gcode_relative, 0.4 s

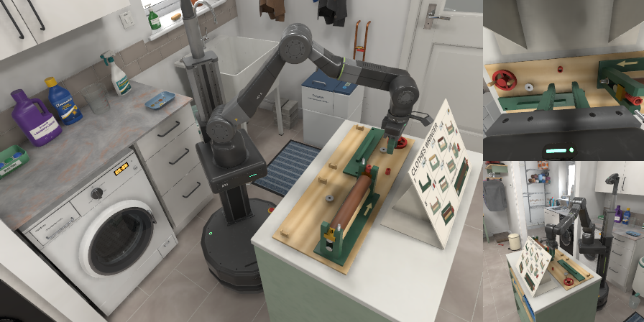R 438 515 150, 0 0 -100, 57 -82 0, 32. Base. Camera 1128 -175 937, -74 15 -66, 33 93 -15

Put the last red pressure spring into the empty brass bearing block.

G91 G1 X-2.9 Y6.7 Z-61.2
